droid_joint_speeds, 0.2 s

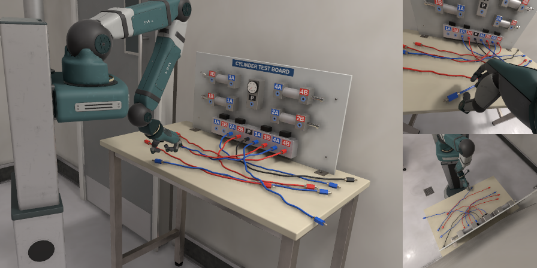R joints -26 68 144 -76 41, 341 175 903, 5 46 -89, 100 -10 0, 21, tips 16 22 106, 17 72 108, 7 44 74. Torso joints 824. Base. Camera -114 -1030 1396, 42 85 -31, 90 -43 5

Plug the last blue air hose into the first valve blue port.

[-0.05, 0.20, -0.29, 0.09, 0.00, 0.79, 0.000, 0.000, 0.000, 0.000, 0.000, 0.000, 0.000, 0.000, 0.000, 0.000, 0.000, 0.000, 0.00]
